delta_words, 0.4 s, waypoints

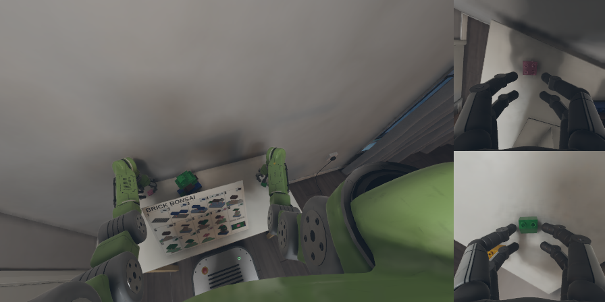R 231 881 430, 0 100 -1, -86 0 50, 40, tips 18 -28 146, 18 28 146, -18 27 146, -18 -27 146. L -433 849 348, 0 100 0, 80 0 60, 38, tips 18 27 147, 18 -27 147, -18 -27 147, -18 27 147. Base. Camera 909, 0 81 59, 100 0 0

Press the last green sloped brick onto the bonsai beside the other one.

R down 5 near 1 tipaway 0 open 2t500499501i500501501m500502501r500498501 L right 0 open 1t500500500i500500500m500500500r500501500 B500500500
